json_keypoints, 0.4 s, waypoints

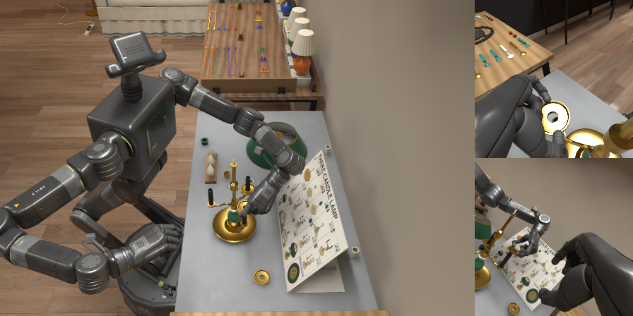R 324 -374 340, 36 54 -76, 42 64 65, 28, tips 15 17 124, 15 76 126, 7 44 74, -10 41 66, -21 39 59. L 433 -99 212, -51 2 -86, 5 100 -1, 31, tips 15 -16 108, 16 -78 109, 6 -44 64, -10 -42 56, -22 -41 51. Base. Camera 681 -864 1197, -24 69 -69, 94 33 0
{"right": {"points": [281.1, -439.0, 431.4, 313.9, -389.0, 324.7, 333.8, -358.8, 355.6], "thumb": [15.3, 17.3, 124.4], "index": [14.9, 75.8, 125.6], "middle": [6.6, 43.8, 73.8], "ring": [-9.8, 40.7, 65.7], "little": [-21.2, 39.3, 59.3]}, "left": {"points": [494.8, -102.0, 314.7, 434.5, -73.9, 211.6, 431.8, -124.5, 211.9], "thumb": [15.2, -15.5, 108.0], "index": [16.1, -78.1, 108.6], "middle": [6.1, -44.3, 63.5], "ring": [-10.3, -41.8, 56.2], "little": [-21.6, -40.9, 51.2]}, "base": [0.0, 0.0, 0.000]}

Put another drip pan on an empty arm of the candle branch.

{"right": {"points": [280.4, -438.8, 431.7, 313.3, -388.8, 325.1, 333.1, -358.8, 355.7], "thumb": [15.2, 18.1, 124.4], "index": [14.9, 75.9, 125.6], "middle": [6.6, 43.4, 73.1], "ring": [-9.8, 40.7, 64.9], "little": [-20.9, 39.4, 59.4]}, "left": {"points": [490.8, -97.9, 311.5, 429.9, -77.4, 208.6, 427.9, -112.9, 208.8], "thumb": [15.8, -21.7, 106.5], "index": [16.9, -71.6, 106.9], "middle": [6.1, -44.4, 63.5], "ring": [-10.5, -42.0, 55.8], "little": [-21.2, -40.9, 51.2]}, "base": [0.1, 0.0, 0.000]}
